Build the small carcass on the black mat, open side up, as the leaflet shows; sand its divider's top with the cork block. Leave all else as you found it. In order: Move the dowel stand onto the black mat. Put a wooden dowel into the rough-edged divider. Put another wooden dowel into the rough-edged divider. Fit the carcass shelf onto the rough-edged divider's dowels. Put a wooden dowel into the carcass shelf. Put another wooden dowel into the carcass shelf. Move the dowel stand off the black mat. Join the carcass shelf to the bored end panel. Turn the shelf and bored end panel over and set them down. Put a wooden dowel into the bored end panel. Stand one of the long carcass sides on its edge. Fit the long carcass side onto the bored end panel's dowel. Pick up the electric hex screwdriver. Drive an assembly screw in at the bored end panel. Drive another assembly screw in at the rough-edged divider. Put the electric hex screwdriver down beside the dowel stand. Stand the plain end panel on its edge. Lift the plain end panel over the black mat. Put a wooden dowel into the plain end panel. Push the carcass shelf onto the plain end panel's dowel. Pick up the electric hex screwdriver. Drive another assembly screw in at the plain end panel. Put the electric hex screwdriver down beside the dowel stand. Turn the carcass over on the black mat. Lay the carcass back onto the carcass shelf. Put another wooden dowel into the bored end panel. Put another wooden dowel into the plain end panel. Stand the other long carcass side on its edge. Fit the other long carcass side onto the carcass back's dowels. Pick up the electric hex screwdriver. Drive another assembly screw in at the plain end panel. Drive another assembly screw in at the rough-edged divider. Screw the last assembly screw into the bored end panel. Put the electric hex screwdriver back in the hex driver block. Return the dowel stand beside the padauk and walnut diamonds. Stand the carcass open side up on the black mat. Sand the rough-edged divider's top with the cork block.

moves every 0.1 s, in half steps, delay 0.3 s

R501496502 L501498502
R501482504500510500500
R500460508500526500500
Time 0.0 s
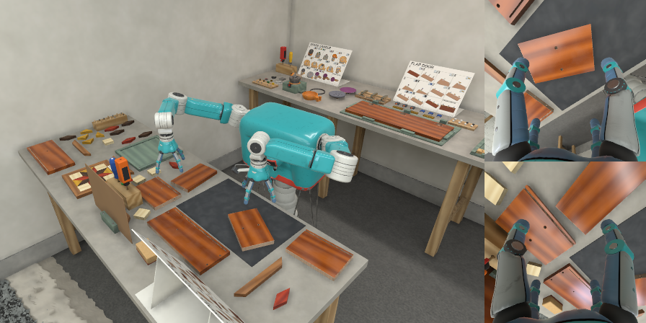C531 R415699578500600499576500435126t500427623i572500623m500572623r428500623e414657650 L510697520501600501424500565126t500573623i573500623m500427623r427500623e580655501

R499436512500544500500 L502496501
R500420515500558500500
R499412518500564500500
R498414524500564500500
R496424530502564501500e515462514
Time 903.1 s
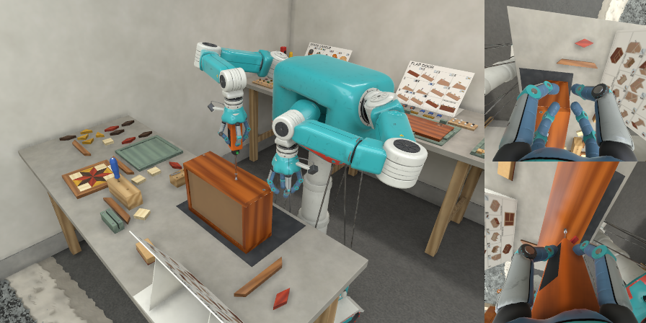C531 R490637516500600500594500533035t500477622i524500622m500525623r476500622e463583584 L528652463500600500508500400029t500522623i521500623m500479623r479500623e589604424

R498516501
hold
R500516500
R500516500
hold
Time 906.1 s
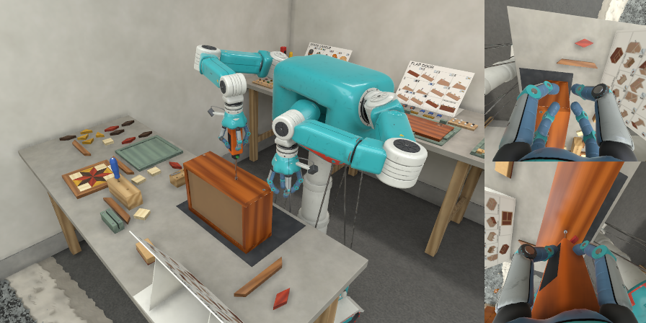C531 R490641516500600500594500535035t500477622i524500622m500525623r476500622e463586584 L528652463500600500508500400029t500522623i521500623m500479623r479500623e589604424

R498516501
R498516501
R498516499
R498516499
R499516502
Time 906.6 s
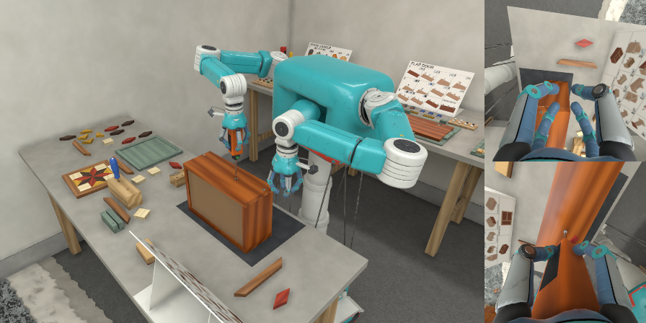C531 R490642517500600500594500535035t500477622i524500622m500525623r476500622e463586584 L528652463500600500508500400029t500522623i521500623m500479623r479500623e589604424

R499516502
R498516501
R498516501
R498516501
R498516501
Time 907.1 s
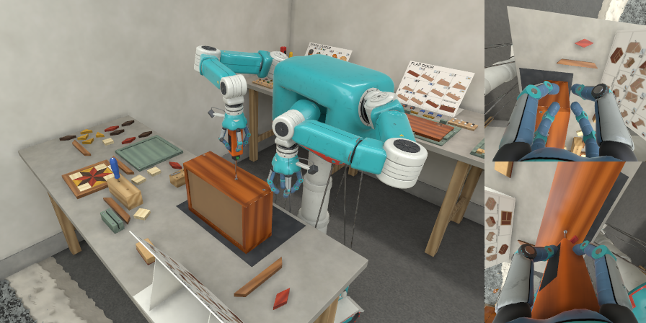C531 R490642516500600500594500535035t500477622i524500622m500525623r476500622e463587584 L528652463500600500508500400029t500522623i521500623m500479623r479500623e589604424

R498516501
R498516499
R498516499
R499516502
R498516501
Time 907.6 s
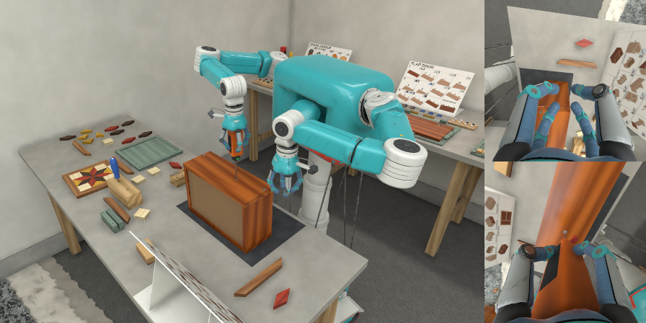C531 R490643516500600500593500536035t500477622i524500622m500525623r476500622e463587584 L528652463500600500508500400029t500522623i521500623m500479623r479500623e589604424

R498518501
hold
hold
hold
hold
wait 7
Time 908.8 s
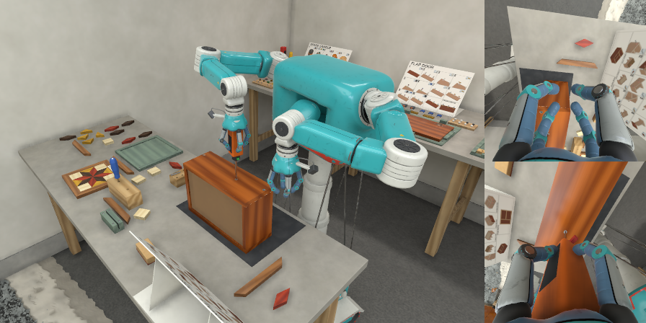C531 R490643517499600500593501537035t500477622i524500622m500525623r476500622e463587584 L528652463500600500508500400029t500522623i521500623m500479623r479500623e589604424

R498512501500500500500
R498506501500490500500
R498502501500494500500
R498498501
hold
